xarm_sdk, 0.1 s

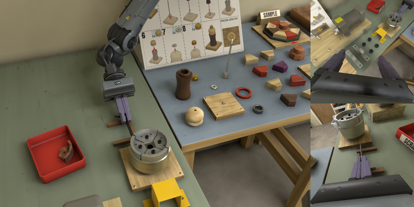R 477 -431 34, 35 79 -50, 91 -41 0, 4. L 611 88 214, 25 -65 -72, -96 -25 -11, 94. Base. Camera 877 140 705, -50 -55 -66, -74 67 0
right.set_servo_cartesian([476.6, -430.9, 34.0, -179.7, -60.1, 65.6])
right.set_gripper_position(38)
left.set_servo_cartesian([610.9, 88.3, 214.4, -171.5, -43.4, -81.4])
left.set_gripper_position(850)
base.move(0.0, 0.0, 0.0)

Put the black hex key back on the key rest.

right.set_servo_cartesian([476.4, -430.9, 26.1, -179.3, -60.0, 64.8])
right.set_gripper_position(0)
left.set_servo_cartesian([610.8, 88.2, 214.4, -171.5, -43.5, -81.4])
